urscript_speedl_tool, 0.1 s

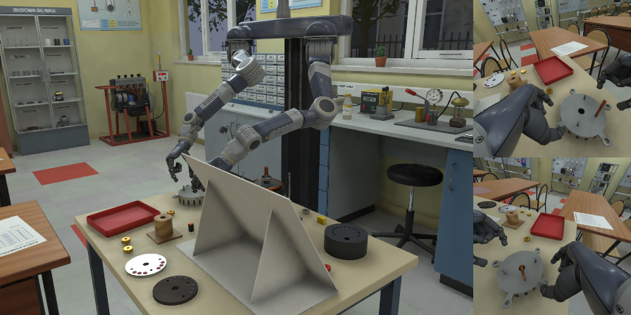R -211 467 1375, 27 88 -39, -82 0 -57, 31, tips 15 15 125, 15 79 125, 6 44 74, -10 40 66, -21 39 60. L -126 467 1250, -26 88 39, 82 0 57, 31, tips 15 -15 124, 15 -79 125, 6 -44 74, -10 -40 66, -21 -39 60. Base. Camera 1360, -1 28 96, 100 3 0

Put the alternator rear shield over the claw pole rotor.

speedl(in_tool([0.004, -0.002, 0.100, 0.00, 0.00, 0.00]), a=5) # right
rq_move(172) # right
set_thumb([0.000, 0.000, 0.000]) # right
set_index([0.000, 0.000, 0.000]) # right
set_middle([0.000, 0.000, 0.000]) # right
set_ring([0.000, 0.000, 0.000]) # right
set_little([0.000, 0.000, 0.000]) # right
speedl(in_tool([-0.006, 0.004, 0.098, 0.10, 0.06, -0.05]), a=5) # left
rq_move(173) # left
set_thumb([0.000, 0.000, 0.000]) # left
set_index([0.000, 0.000, 0.000]) # left
set_middle([0.000, 0.000, 0.000]) # left
set_ring([0.000, 0.000, 0.000]) # left
set_little([0.000, 0.000, 0.000]) # left
set_base([0.000, 0.000, 0.00])
